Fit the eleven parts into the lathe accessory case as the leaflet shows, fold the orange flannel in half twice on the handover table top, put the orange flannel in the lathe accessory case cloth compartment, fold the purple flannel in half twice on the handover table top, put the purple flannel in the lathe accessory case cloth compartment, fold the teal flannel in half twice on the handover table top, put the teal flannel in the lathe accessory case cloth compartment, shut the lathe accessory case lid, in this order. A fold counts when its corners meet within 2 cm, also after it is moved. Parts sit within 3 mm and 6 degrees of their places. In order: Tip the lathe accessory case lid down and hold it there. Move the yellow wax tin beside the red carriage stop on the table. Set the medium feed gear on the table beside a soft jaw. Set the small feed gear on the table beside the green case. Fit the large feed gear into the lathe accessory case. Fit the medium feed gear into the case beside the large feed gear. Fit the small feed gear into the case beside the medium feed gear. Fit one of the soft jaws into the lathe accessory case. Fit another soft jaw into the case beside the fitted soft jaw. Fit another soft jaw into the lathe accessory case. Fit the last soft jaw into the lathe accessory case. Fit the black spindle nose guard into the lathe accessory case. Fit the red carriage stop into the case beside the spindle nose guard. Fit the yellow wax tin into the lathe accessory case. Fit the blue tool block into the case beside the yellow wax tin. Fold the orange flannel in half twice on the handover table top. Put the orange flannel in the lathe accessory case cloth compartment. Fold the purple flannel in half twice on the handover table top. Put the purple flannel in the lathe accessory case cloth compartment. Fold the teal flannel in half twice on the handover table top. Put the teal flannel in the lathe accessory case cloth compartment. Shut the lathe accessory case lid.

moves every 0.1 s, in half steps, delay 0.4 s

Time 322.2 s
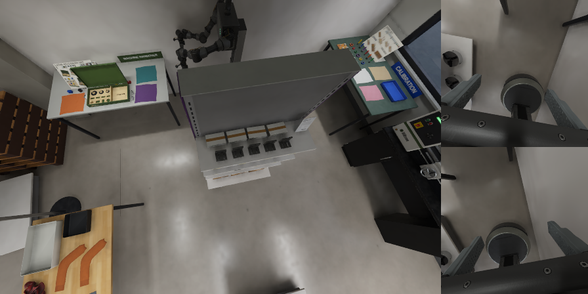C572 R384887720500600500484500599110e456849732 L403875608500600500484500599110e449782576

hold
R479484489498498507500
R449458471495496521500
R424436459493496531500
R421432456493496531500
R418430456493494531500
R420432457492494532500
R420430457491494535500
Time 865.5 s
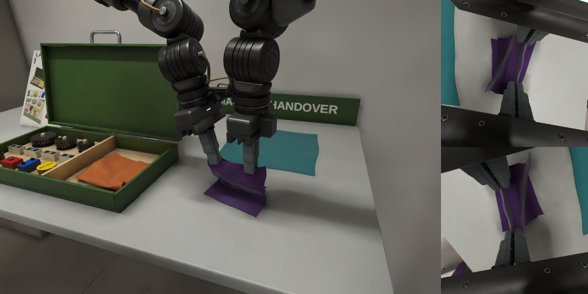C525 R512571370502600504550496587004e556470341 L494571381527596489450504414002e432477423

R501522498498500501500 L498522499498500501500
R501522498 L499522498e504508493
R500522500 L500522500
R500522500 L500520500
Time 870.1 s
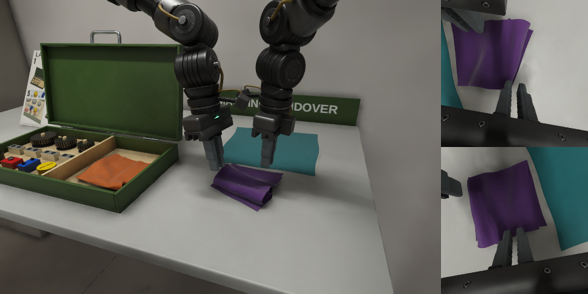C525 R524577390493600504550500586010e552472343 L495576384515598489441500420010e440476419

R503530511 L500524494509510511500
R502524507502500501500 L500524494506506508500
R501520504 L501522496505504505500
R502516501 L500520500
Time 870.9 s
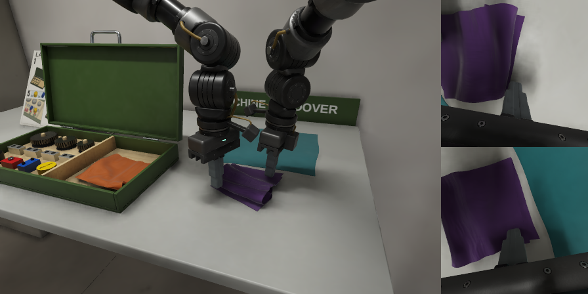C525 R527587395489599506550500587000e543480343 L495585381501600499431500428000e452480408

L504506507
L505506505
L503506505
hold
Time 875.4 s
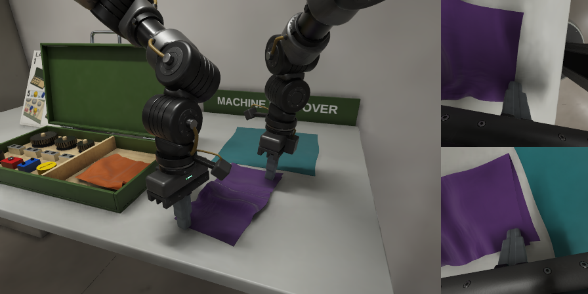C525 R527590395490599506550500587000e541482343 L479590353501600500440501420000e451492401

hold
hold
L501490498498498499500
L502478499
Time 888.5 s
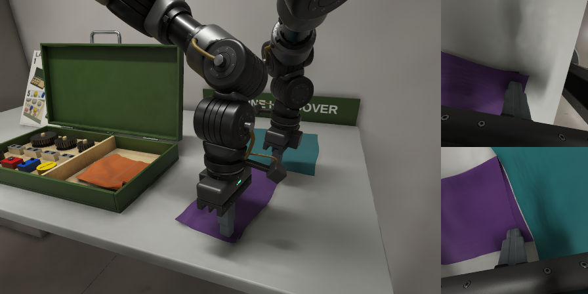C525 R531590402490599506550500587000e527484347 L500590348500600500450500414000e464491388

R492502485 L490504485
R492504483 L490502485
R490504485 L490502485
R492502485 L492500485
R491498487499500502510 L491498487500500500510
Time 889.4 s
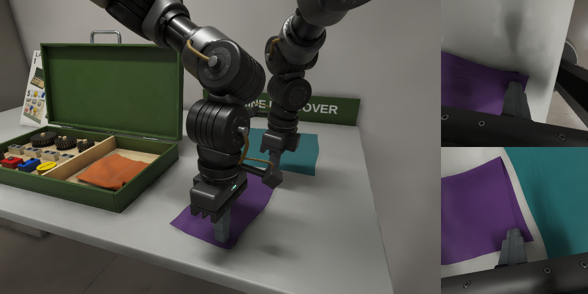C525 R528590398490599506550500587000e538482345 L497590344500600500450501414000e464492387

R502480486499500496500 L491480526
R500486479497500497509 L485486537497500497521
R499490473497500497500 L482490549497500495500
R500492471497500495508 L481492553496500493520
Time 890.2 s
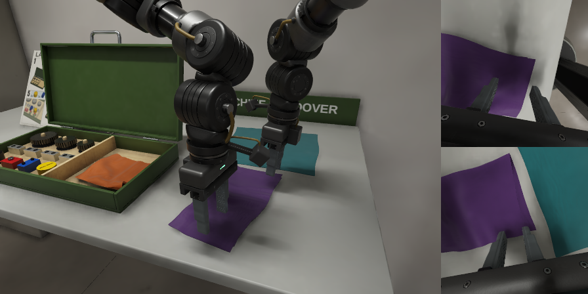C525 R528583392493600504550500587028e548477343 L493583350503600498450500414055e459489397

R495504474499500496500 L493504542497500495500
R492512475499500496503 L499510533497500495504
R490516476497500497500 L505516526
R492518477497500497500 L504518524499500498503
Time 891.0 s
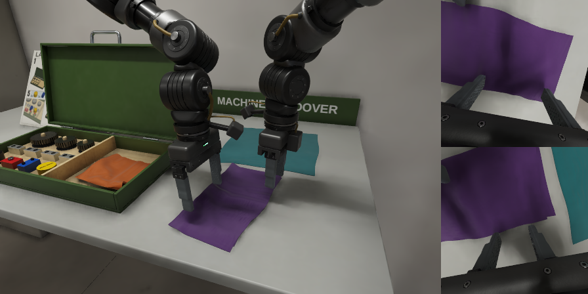C525 R527583381498600501550500586048e554477339 L488583369510599494450500414097e443485412

R499518498500500500500 L499518502
R500516500 L500516500
R500512500 L500510500
R500506500500500500497
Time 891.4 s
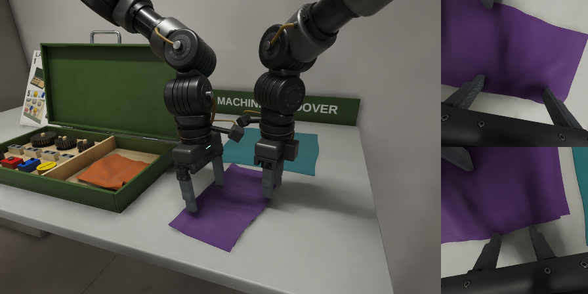C525 R525587377500600500550500586048e553479338 L490587373512599493450500414100e441486412

hold
R500506500500500500496
R500506500500500500490
R500506500500500500503
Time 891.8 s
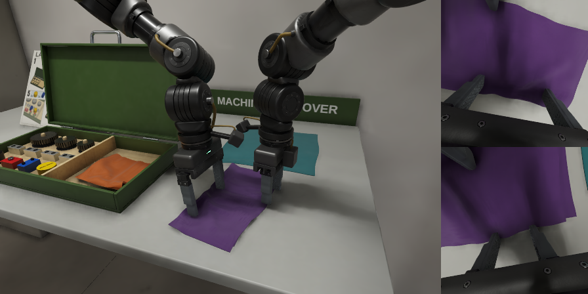C525 R525590377500600500550500586051e551481338 L490590373512599493450500414100e440488412

hold
hold
hold
hold
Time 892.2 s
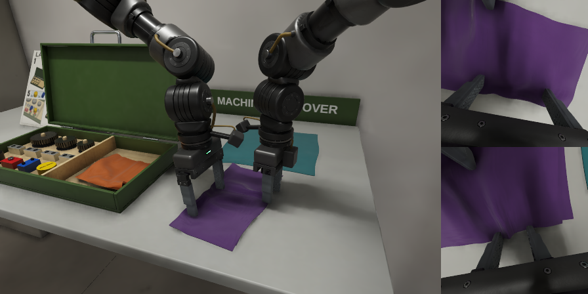C525 R525590377500600500550500586041e552481338 L490590373512599493450500414100e440488412

R502506501
R503506503
R505506505
R506506508
R506506508
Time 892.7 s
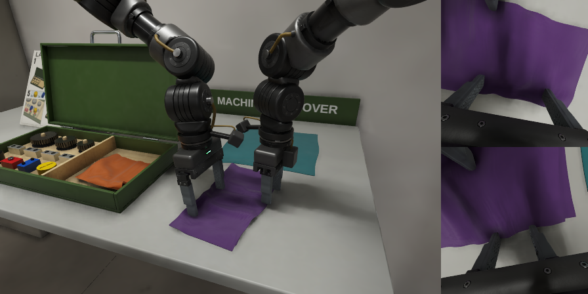C525 R525590377499600500550500586050e552481338 L490590373512599493450500414100e440488412

R506506508
R506506508
R506506508
R506506508
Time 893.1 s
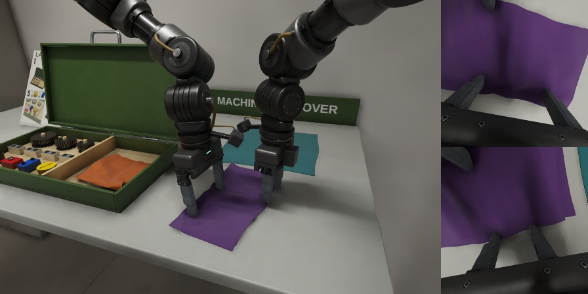C525 R526590378499600500550500587051e551481338 L490590373512599493450501414100e440488412

R507506506
R505506505
hold
hold
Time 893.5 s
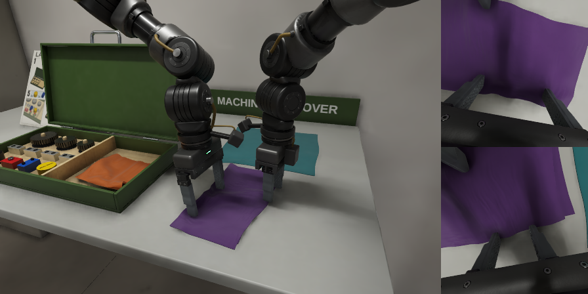C525 R526590380499600500550500587051e550481339 L490590373512599493450501414100e440488412

R504506501
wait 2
R504494501 L498494501
R504484501 L498484501
R502474501 L501474502
R498472499 L502472501e505480512
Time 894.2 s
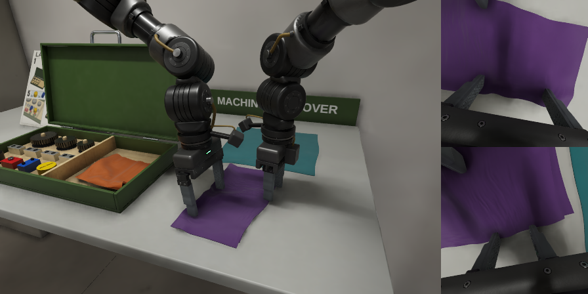C525 R527590380499600500550500587051e550481339 L490590373512599493450501414100e440488412

R497472495 L501476502e506480510
R494476490500498500500 L502480507500502500495
R489484478500486500500 L505484512502514501500
R484490468500474500497 L506488516502526501490
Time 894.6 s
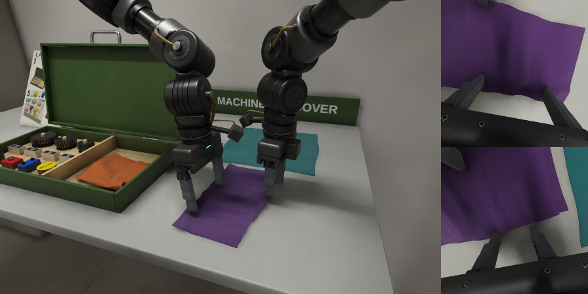C525 R527587380500600500550500586051e552480339 L490586374512599493450500414100e440486413

R478496461500466500500 L507494521502534501500
R475498456500464500500 L508496523504536501495
R474498451498464499500 L510498524504536501500
R474498451498466499500 L511498528504536501495
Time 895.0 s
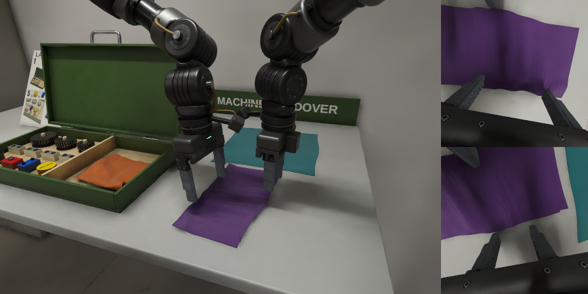C525 R525582377500600500545500589051e555476338 L490582375512599493444501417092e441482415

R474498453500466500500 L509500527504536501500
R474500453500466500497e504494501 L509500527504536501496
R474500453500464500500 L511498528504536501500e523476498
R471498455500464500500 L509500527504536501495
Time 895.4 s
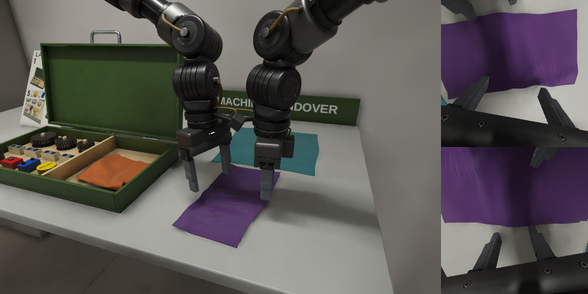C525 R520581368500600500521500598048e558475337 L492581380509599493425502434080e444478415

R470498458500466500500 L509500527504536501500
R469498464500464500500 L509500526504536501495
R466500472500464500500 L509498527504536501500
R463500477498466499497 L509498527504536501495
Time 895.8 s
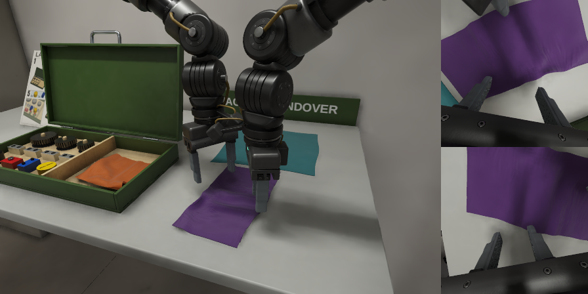C525 R516581360500600500499500600045e559475337 L494581385507600493412503452076e447474415

R461500485498466499500 L509500527504536501500e503500497
R457498492500466500500 L511500528504534501495e499508496
R455498498500468500500e468508516 L509500527504534501500
R451500503500468500500e466518511 L511498528504536501496
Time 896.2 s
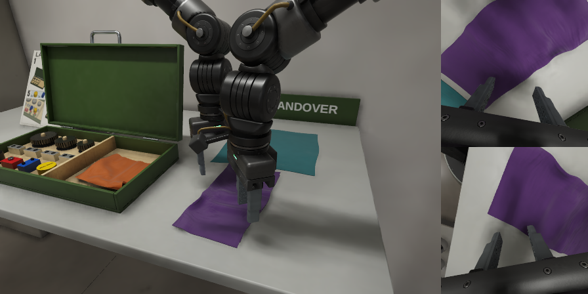C525 R509581352500600501471499596045e557475338 L496581392504600494402503480061e451471415

R451500511500466500500e460516516 L511498528504536501500e508494494
R448500515500466500500e452506522 L511498528504536501495e503502497
R445500520500466500500 L509500527504536501500
R445500520500468500500e449508519 L509500527504536501495
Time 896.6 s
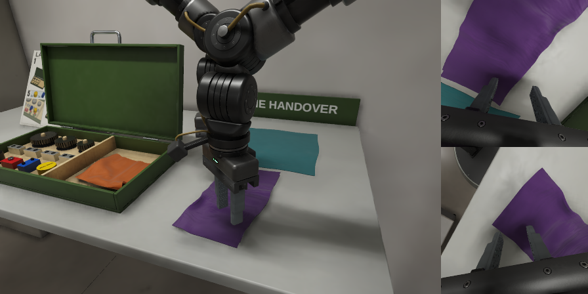C525 R500581350500600500450500586042e551476341 L498581397502600496400502505052e452471414

R445498520500468500500e454516510 L511500528504536501500e506502493
R447500518500468500500e457522505 L509498526504532501500e499510496
R447500518500466500500e453524504 L506500516502520501500
R449500519500468500500e456520502
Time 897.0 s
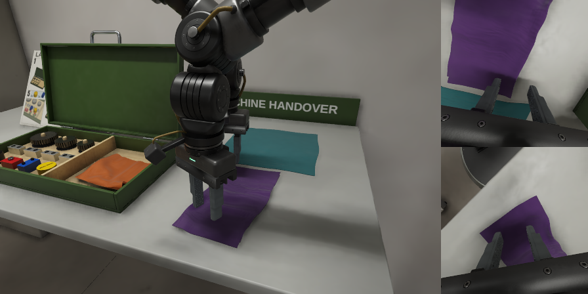C525 R489581354500600500430500571042e541478345 L500581403500600498405501531042e454470413

R467500514500480500500e473512501 L498500499500502500500
R486500504
L500500500
hold
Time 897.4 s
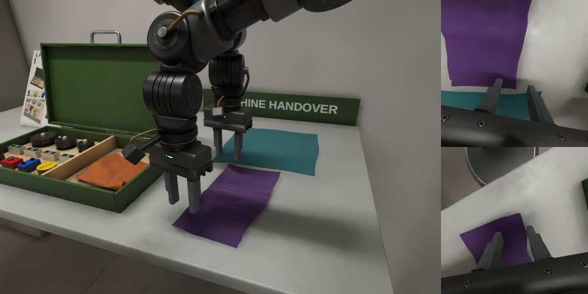C525 R478581357500600500415500553042e532482347 L502581407500600500412500548042e455471411

hold
hold
R500510500 L499508502499500498500
R502520501499498498500 L499518502499498498500
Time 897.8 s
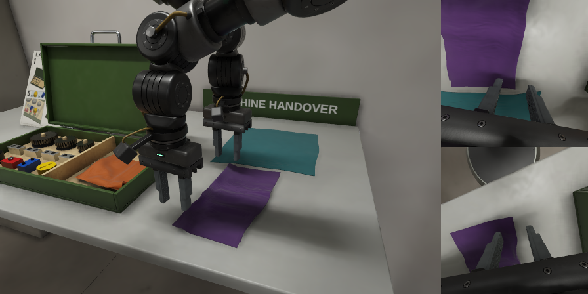C525 R475581358500600500412500548042e528484347 L501581407500600500412500548042e455471411

R502524501 L499526504499498498500
R500522500499498498500e488522490 L501524504499498496500
R502524501499498498500e489526487 L501524504
R502522501e491524487 L501520504499498498500
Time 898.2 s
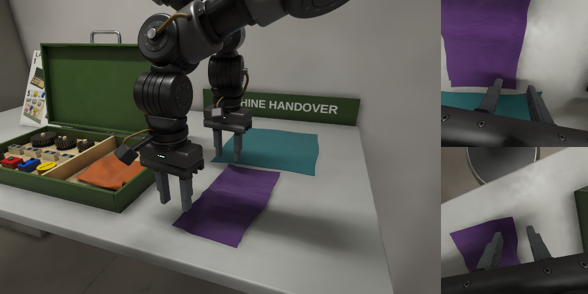C525 R475582359500600500412500548042e528484347 L501582408501600500412501548042e455471411

R500518500501500498500e492516492 L501516502
R500514500501500498500 L500514500
R500510500 L501512498
R500508500 L500508500
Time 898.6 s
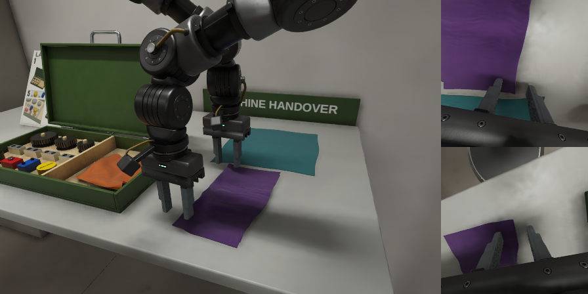C525 R476587359502600498412503547042e526488345 L502587408503600499412503547042e454475410

L500504500
R500502500500500500496 L500502500501500498495
R502502499 L502502499
R505502497500500500491 L504502499500500500490
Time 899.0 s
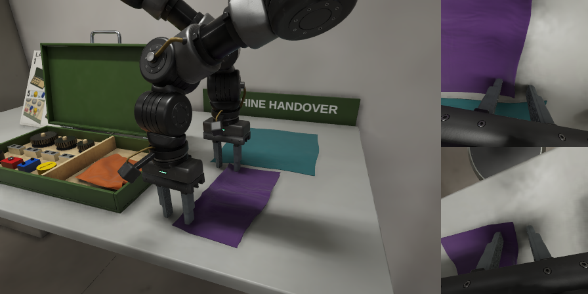C525 R476590359503600498412504547042e524490344 L502590409503600498412503547042e455478408

R505502497 L505502497
R505502497500500500495 L505502497500500500496
R507502498 L505502497
R507502498500500500496 L505502497499500502495
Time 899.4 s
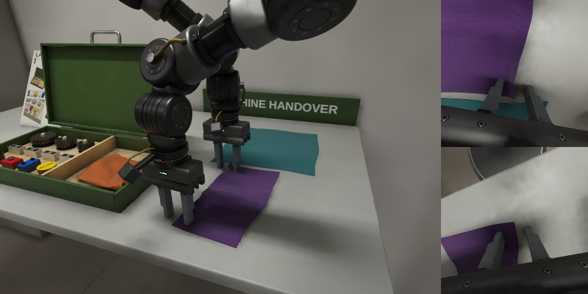C525 R476590359503600498412504547033e524490344 L502590408504600499412504547032e454478408

R507502498 L505502497
R507504498500500500493 L503502497500500500495
R507504496 L505502497
R507504496 L505502497
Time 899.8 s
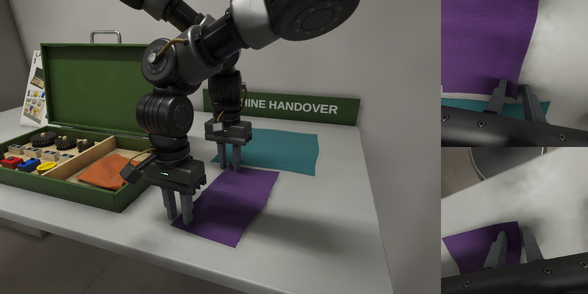C525 R477590358504600498412504546024e525490344 L503590408504600498412504547023e455478408

hold
hold
hold
R504504499500500500496 L502502499499500502495
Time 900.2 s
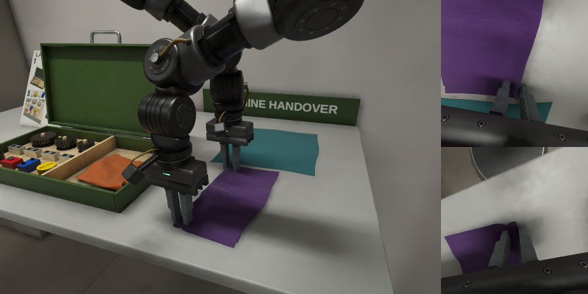C525 R478590358504600498412504546017e526490344 L504590408504600499412504546018e456478407

R507504498500500500492 L503504497500500500491
R507504496 L505504497500500500500
R505504497500500500497 L505504497500500500497
R507504498 L505504495
R507504498
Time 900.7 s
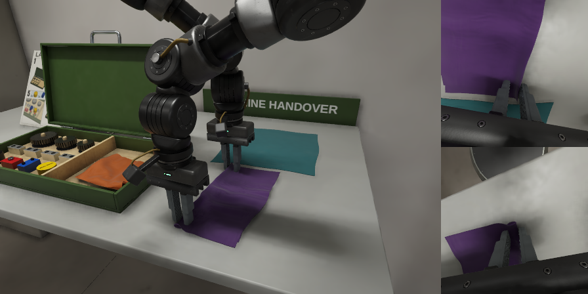C525 R478590357504600498412504546016e526490343 L504590407504600498412504546015e457479406

R507504496 L505504497
R507504496 L505504497
hold
hold
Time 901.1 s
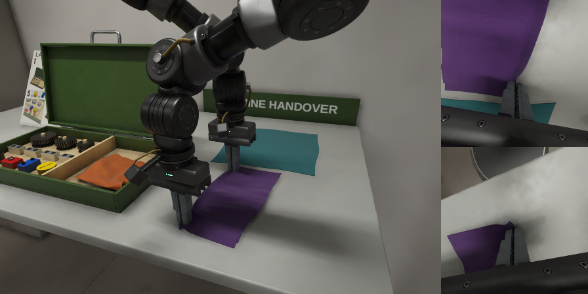C525 R479590357504600498412504546003e527490343 L505590407504600499412504546003e457479405

hold
R505492497 L504490499
R507478496 L509478498498500499500
R510468494 L511468499
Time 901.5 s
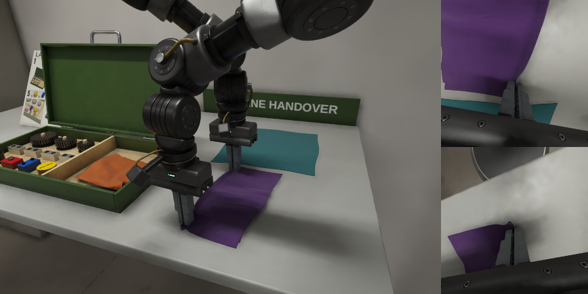C525 R480590357504600498412504546003e528490343 L506590407504600499412504546003e458479405

R513464491499500498500 L512464495499500498500
R518460486 L519460491
R526458482500498500500 L525458486500498500500
R535454479500496500500e545464504 L532452484500496500500
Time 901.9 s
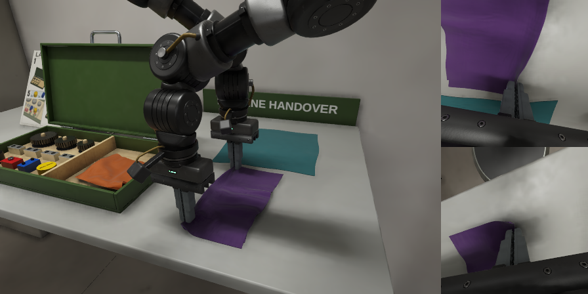C525 R481587356504600498412504546003e530489343 L507587406504600498412504546003e458477406

R540454476500496500500e540448513 L534454483500496500500
R540452476500496500500e538446513 L534452483500496500500
R538452475498496499500e540454505 L533452480
R538452475498496499500e538446506 L532450482500496500500
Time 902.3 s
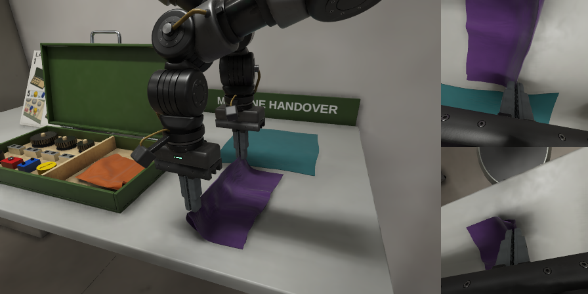C525 R485579353504600498411505546003e535485344 L511579404505600498411505546003e459472408

R538454475e533442507 L533452480
R540456476500496500500 L535454481500496500500
R540458476 L535458481
R542464476498496499500 L536464481500496500500
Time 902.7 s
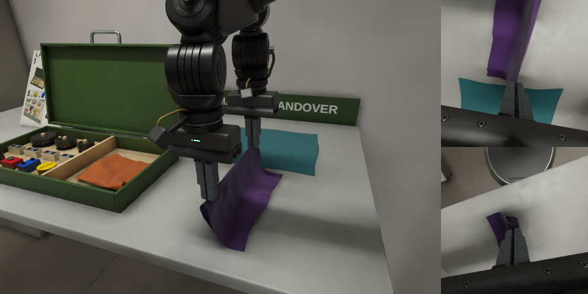C525 R493569348504600498410505543003e544475346 L518569401505600498410505543003e463466407

R541474474 L537474479
R540480476 L537478479500498500500
R540482476500498500500 L536480481500498500500
R542482476500496500500 L536482481500496500500
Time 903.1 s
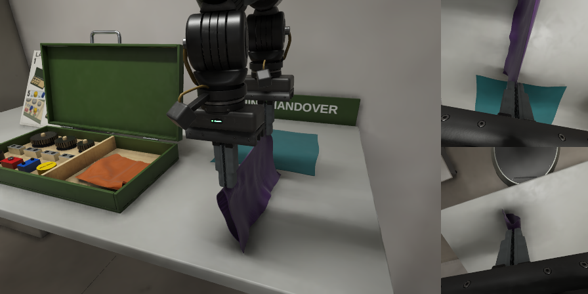C525 R501560344505600499409505541003e552465346 L525560397505600498409506541003e468461404

R542482475 L537484479
R542484475 L538482477500498500500
R539484478500498500500 L535482479500498500500
R525490486 L522488488
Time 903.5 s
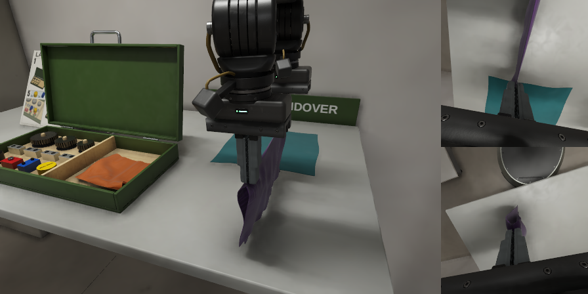C525 R510556339505600498408505539003e560461342 L532555393505600498408505539003e474458398

L509496496
hold
hold
hold
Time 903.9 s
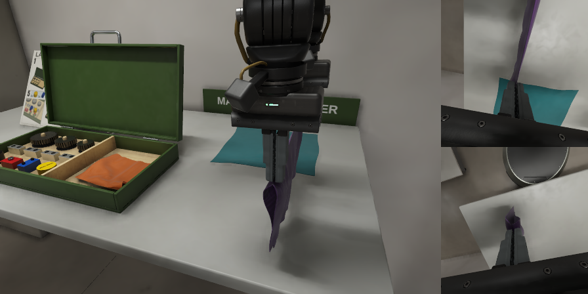C525 R518552334505600499408505538003e569457335 L540552388505600498408505538003e480457389

hold
hold
hold
hold
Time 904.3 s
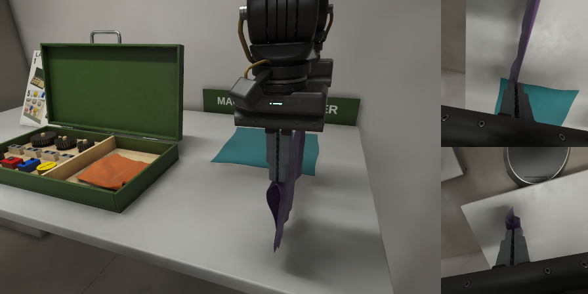C525 R518552334505600499408505538003e570457335 L540552388505600498408505538003e481457387

hold
hold
hold
hold
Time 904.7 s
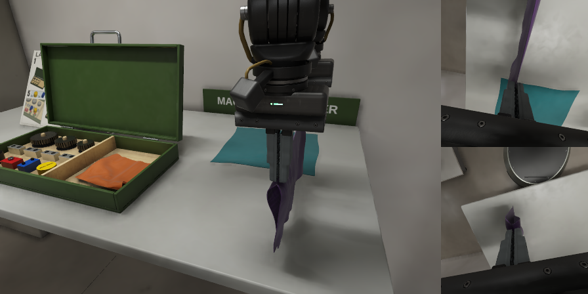C525 R519552334505600499408505538003e570457335 L540552388505600498408505538003e481457387

L500500500
hold
hold
hold
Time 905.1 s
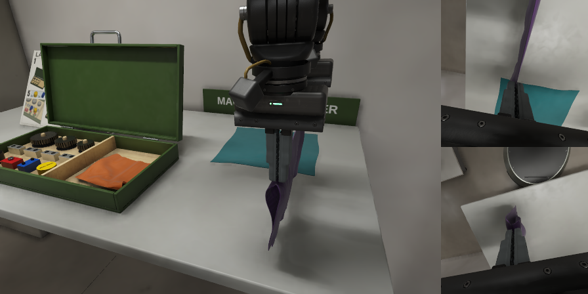C525 R519552334505600499408505538003e570457335 L540552388505600498408505538003e481457387

hold
hold
hold
R486490504495500503500 L486500506498500501500
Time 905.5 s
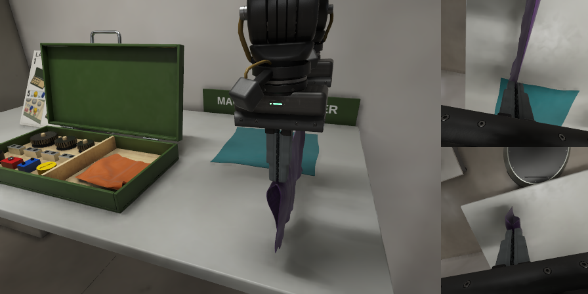C525 R519552334505600499408505538003e570457335 L540552388505600498408505538003e481457387

R470480510490500506500 L470500512493500504500
R458470517486500506500e472470532 L455500519488500507500
R450466521485500508500 L448500521485500508500
R445462524483500508500 L444498522485500510500
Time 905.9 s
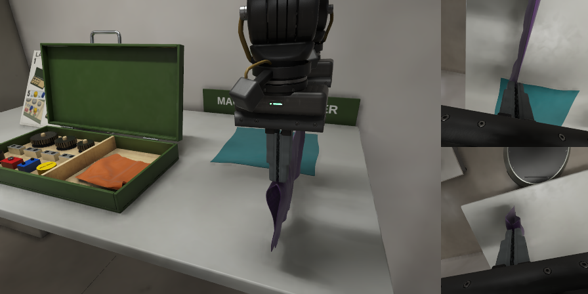C525 R518552334505600498408505538003e570457335 L540552388505600497408505538003e481457387

R441460525483500510500 L440498523483500510500
R441460527482500512500 L438500522483500510500
R442460529482500512500 L435500523483500510500
R441460533480500511500 L435500523480500511500
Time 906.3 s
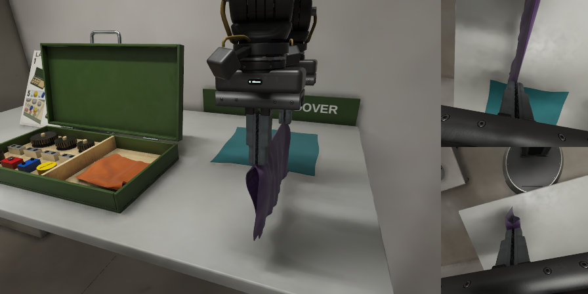C525 R510546338500599489407504538003e565452340 L531552392500599489407504537003e477457394

R441460531481500509500e455462529 L438500522480502511500
R446464530483500510500e452454532 L442500521483502510500
R452466530485502508500 L447498518485500508500
R460472524488502507500 L454500516487500509500
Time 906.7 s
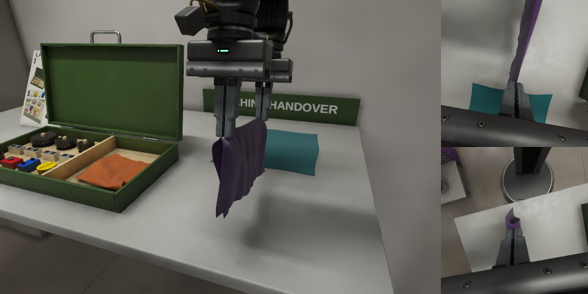C525 R498538343493597477407502537003e558447346 L519552396493597477407502537003e469457403

R467476520490500507500 L463500513490500507500
R482488512 L479500507
L493500502498500501500
hold
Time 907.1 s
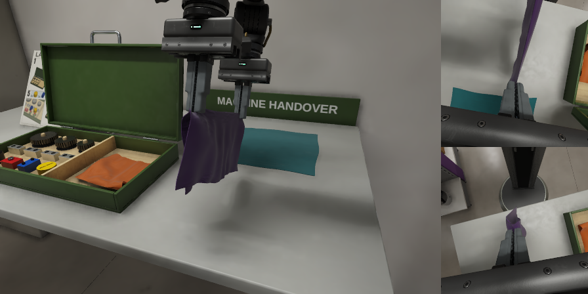C525 R487530350487593465407501538003e549440352 L507552400487593466407501537003e464458409

hold
hold
hold
hold
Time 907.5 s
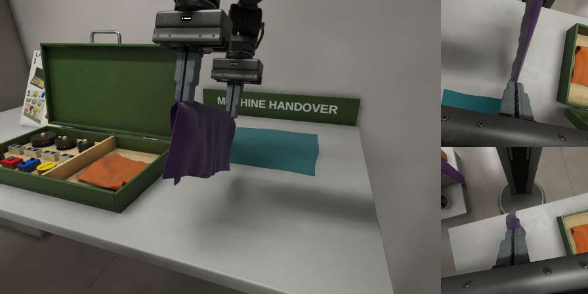C525 R484528352484591462407500537003e545439353 L504552402485591462407500537003e462459410

hold
hold
hold
hold
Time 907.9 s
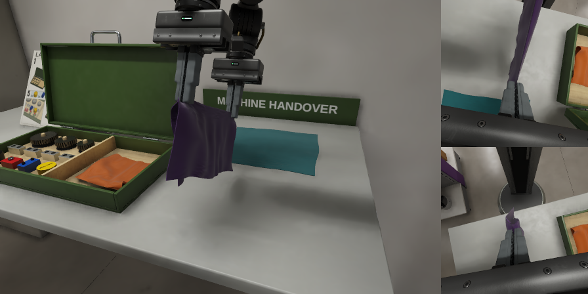C525 R484528352484591462407500537003e545439353 L504552402485591462407500537003e463459410

hold
hold
hold
hold
